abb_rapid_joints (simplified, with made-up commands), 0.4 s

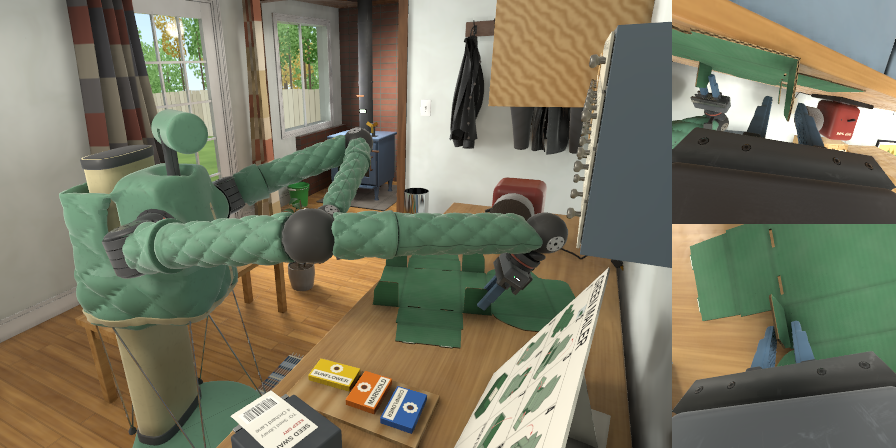R joints 103 15 -116 42 -51 115 -155, 945 -182 40, -54 -1 -84, -1 100 0, 22. L joints 110 34 -110 132 -149 88 -72, 704 41 59, 92 1 -39, -2 100 0, 33. Torso joints 480. Base. Camera 852 -1141 570, -24 91 -34, 97 24 -4
T_ROB_R: MoveAbsJ [103.3,14.8,-116.3,42.2,-51.1,115.3,-155.2], v10, fine, tool0;
T_ROB_R: g_MoveTo 21.9;
T_ROB_L: MoveAbsJ [110.2,34.0,-110.1,132.0,-149.3,87.5,-72.2], v10, fine, tool0;
T_ROB_L: g_MoveTo 33.2;
Set_torso [480.3];
Set_base [0.0,0.0,0.0];

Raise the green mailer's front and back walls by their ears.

T_ROB_R: MoveAbsJ [103.3,14.8,-116.3,42.3,-51.2,115.2,-155.1], v10, fine, tool0;
T_ROB_R: g_MoveTo 17.9;
T_ROB_L: MoveAbsJ [110.2,34.3,-110.1,132.0,-149.5,86.8,-72.6], v10, fine, tool0;
T_ROB_L: g_MoveTo 29.2;
Set_base [0.1,-0.1,0.0];
